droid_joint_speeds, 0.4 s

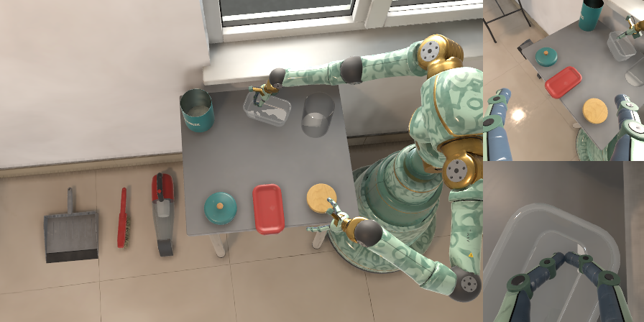R joints 44 17 -9 30 29 -45 71, 528 -290 52, 46 2 -89, 5 -100 0, 0, tips 0 -4 96, 0 6 97. L joints 42 79 -36 123 88 -49 87, 399 210 368, 56 -50 -66, -66 -75 0, 83, tips 0 50 96, 0 -49 97. Torso joints 461. Camera 588 570 1839, 0 -34 -94, -100 8 -3

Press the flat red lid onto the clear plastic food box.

[-0.03, 0.01, 0.00, 0.10, 0.00, -0.08, 0.01, 1.00, 0.000, 0.002, -0.002, 0.000, -0.007, -0.005, 0.00, 0.00, 0.00, 0.00, 0.00, 0.00, 0.00, 0.00, 0.000, 0.000, 0.000, 0.000, 0.000, 0.000, 0.000]
